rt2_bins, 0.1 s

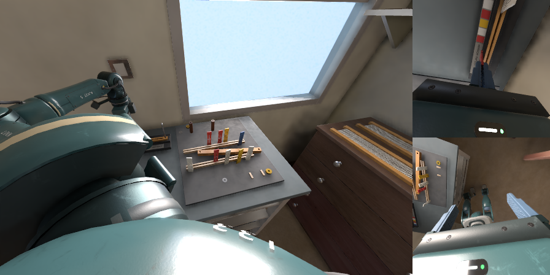R 390 -145 472, 0 0 -100, 0 -100 0, 110. L 178 666 156, 0 0 -100, 51 86 0, 3. Base. Head 47 42. Camera 86 61 547, 51 54 -67, 73 -68 0

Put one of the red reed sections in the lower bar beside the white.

0 128 128 128 128 128 128 0 116 141 129 128 128 128 254 128 128 128 128 128
